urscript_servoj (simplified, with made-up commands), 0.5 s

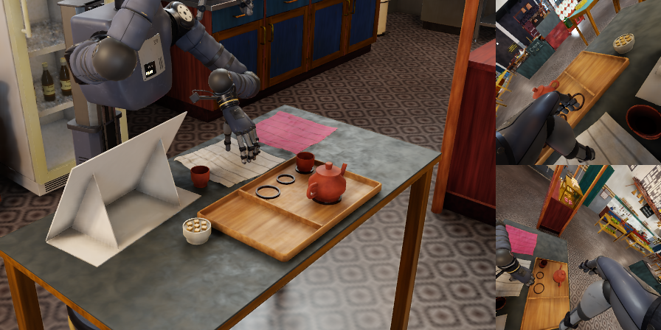R joints 110 42 -48 98 103 -103 21, 430 -156 1351, 3 3 -100, 70 71 5, 96, tips 15 -12 123, 21 106 124, 4 106 125, -13 107 122, -28 104 102. L joints 40 27 -65 130 23 -89 46, 394 0 893, 2 -1 -100, -84 54 -2, 83, tips 14 3 124, 21 -95 125, 4 -96 125, -13 -96 122, -28 -97 106. Torso joints 699. Base. Camera 1082 -1489 1710, -36 81 -46, 92 40 0
right: servoj([1.9190, 0.7302, -0.8330, 1.7148, 1.8012, -1.8035, 0.3713])
right: rq_move(0)
right: set_thumb([0.015, -0.012, 0.123])
right: set_index([0.021, 0.106, 0.124])
right: set_middle([0.004, 0.106, 0.125])
right: set_ring([-0.013, 0.107, 0.122])
right: set_little([-0.028, 0.104, 0.102])
left: servoj([0.6913, 0.4633, -1.1427, 2.2687, 0.3949, -1.5482, 0.8093])
left: rq_move(34)
left: set_thumb([0.014, 0.003, 0.124])
left: set_index([0.021, -0.095, 0.125])
left: set_middle([0.004, -0.096, 0.125])
left: set_ring([-0.013, -0.096, 0.122])
left: set_little([-0.028, -0.097, 0.106])
set_torso([0.699])
set_base([0.000, 0.000, 0.0000])

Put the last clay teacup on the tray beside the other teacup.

right: servoj([1.9208, 0.7281, -0.8336, 1.7133, 1.8008, -1.8039, 0.3722])
left: servoj([0.6620, 0.2868, -1.3145, 2.3136, 0.2954, -1.6480, 0.8402])
left: set_thumb([0.015, 0.003, 0.124])
left: set_index([0.021, -0.096, 0.125])
left: set_little([-0.028, -0.097, 0.107])
set_base([0.000, 0.000, 0.0001])
